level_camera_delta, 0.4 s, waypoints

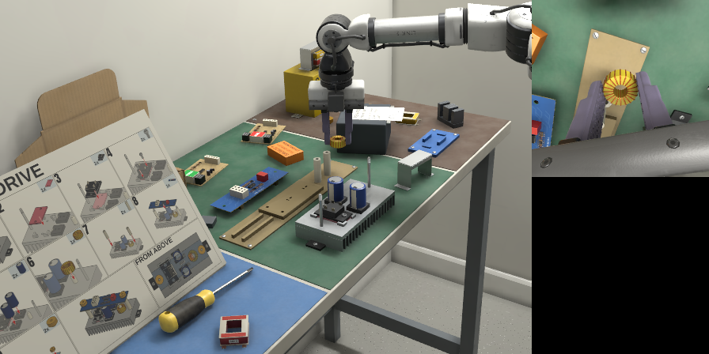R 107 619 1353, 0 100 1, 99 0 -13, 32. Base. Camera 697, -3 46 89, 100 7 0

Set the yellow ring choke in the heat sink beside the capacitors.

R523460352500500500497
